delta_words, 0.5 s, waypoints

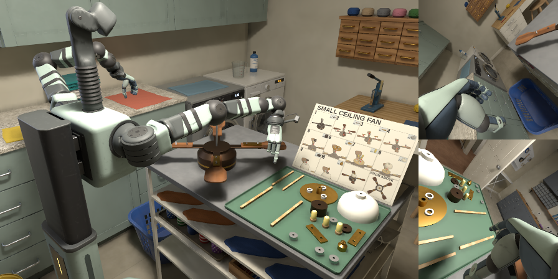R 250 570 1082, -2 100 -2, -22 -2 -98, 60, tips 12 -10 103, 13 89 104, 5 37 62, -8 34 55. L -383 428 1455, 0 100 1, -52 1 -85, 48, tips 13 -9 104, 17 -70 106, 4 -70 105, -10 -71 103. Base. Camera 712, -1 42 91, 100 1 0

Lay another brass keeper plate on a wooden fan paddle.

R left 4 up 1 away 4 tipaway 0t500500501i501500500m500500500r500500499 L left 2 down 2 away 4 tipaway 0 open 1t500500500i501500499m500499501r500500500 B476474450
